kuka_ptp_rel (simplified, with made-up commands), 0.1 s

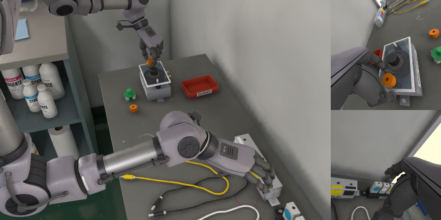R joints -7 3 105 158 50 -141, 494 -219 184, 30 -2 -95, 84 -47 27, 96, tips 15 -12 123, 26 105 124, 5 106 125, -16 106 122, -40 102 103. L joints 12 36 58 74 -72 -90, 415 487 97, 0 2 -100, -50 87 1, 22, tips 15 -21 124, 23 -72 126, 5 -44 74, -11 -40 66, -27 -38 60. Torso joints 761. Base. Camera 207 -662 838, 16 73 -66, 97 -26 -5

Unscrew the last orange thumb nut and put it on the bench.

L: PTP_REL {A1 5.36, A2 -1.29, A3 -7.40, A4 -4.07, A5 -3.52, A6 -7.70}
L: GRIP(22.5)
